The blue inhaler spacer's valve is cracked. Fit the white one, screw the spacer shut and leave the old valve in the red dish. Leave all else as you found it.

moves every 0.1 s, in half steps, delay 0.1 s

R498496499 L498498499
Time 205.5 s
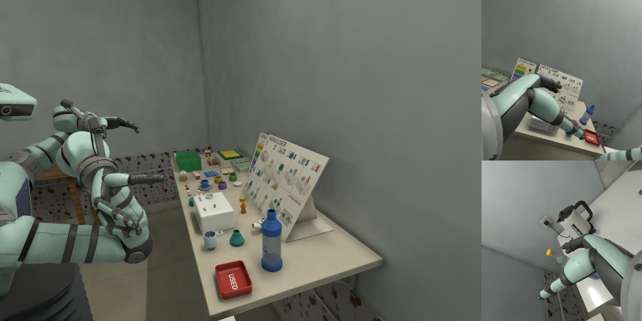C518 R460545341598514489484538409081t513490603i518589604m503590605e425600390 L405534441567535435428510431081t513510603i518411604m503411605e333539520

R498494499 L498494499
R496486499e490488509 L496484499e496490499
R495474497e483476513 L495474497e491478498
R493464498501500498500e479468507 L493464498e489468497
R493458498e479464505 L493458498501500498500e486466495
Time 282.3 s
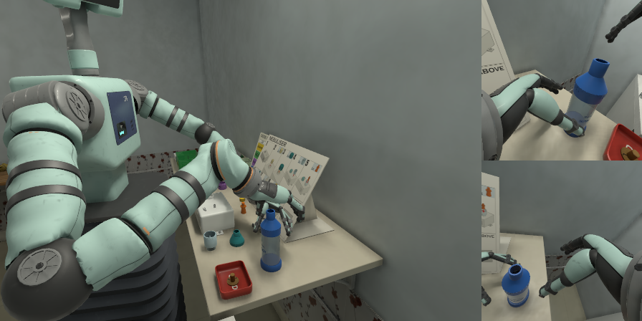C518 R518574376516588545596498472080t513493604i518584606m504586605e439555310 L518602407486558420402500517080t513507604i518414605m504414606e462548502

R500500451533510492500 L494404551510502498500
R500504452531510490500 L495404547510502499500e510420555
R501504465525508492500 L495418538508502500500e507428542
R499504480515504494500 L495444528506500499500e505444526
R500500492507502496500 L496468517504500499500e502466514
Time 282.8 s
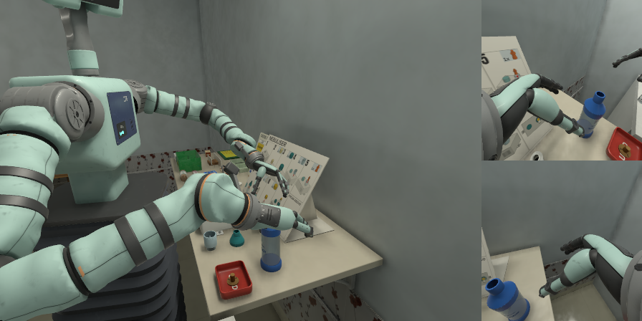C518 R520574363527570567593500463080t513493604i518584606m504586605e423556306 L517579421487566426402500518080t513507604i518414605m504414606e464529518

L498486507e503482503
Le502492500
hold
L496496501
hold
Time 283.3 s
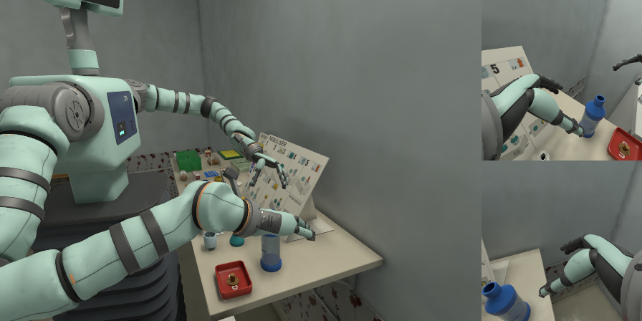C518 R520575362528567569593500462080t513493604i518584606m504586605e421556306 L517575423487567427402500518080t513507604i518414605m504414606e464525520

L497496503
R495496503 L495496505
hold
hold
hold
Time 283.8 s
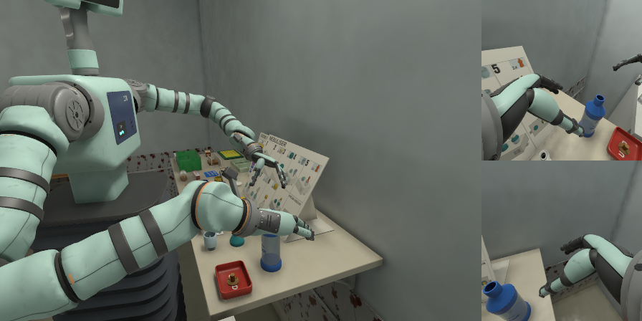C518 R520575362528567569593500462080t513493604i518584606m504586605e421556306 L517575423487567427402500518080t513507604i518414605m504414606e464525520

hold
hold
hold
hold
hold
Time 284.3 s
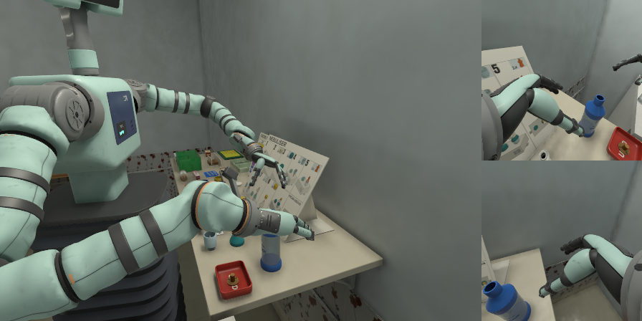C518 R520575362528567569593500462080t513493604i518584606m504586605e421556306 L517575423487567427402500518080t513507604i518414605m504414606e464525520

hold
hold
hold
hold
hold
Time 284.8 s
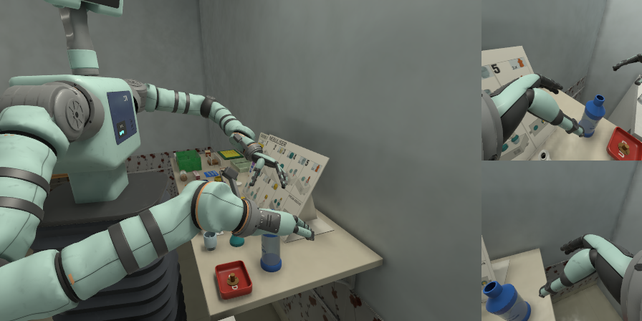C518 R520575362528567569593500462080t513493604i518584606m504586605e421556306 L517575423487567427402500518080t513507604i518414605m504414606e464525520

done
